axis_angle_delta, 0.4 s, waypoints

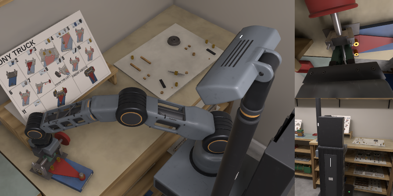R 536 379 57, 1 -1 -100, -97 -24 0, 12. Base. Camera -187 674 1186, 42 -50 -76, -77 -64 0

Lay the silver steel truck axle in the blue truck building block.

position: -0.2 0.8 0.1; rotation: -0.97 -0.22 -0.04 2.7; gripper: 0.0
base: 0.0 0.0 0.0
